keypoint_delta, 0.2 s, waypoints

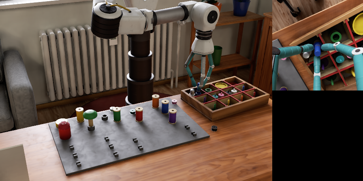R 250 625 1236, 0 100 1, 87 1 -50, 19, tips 0 -17 199, 14 8 199, -14 7 199. Base. Camera 1534, 0 46 89, 100 1 0

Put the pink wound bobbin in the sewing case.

R500500500496500502504500498t500499500i501501500m499501500 B500500500
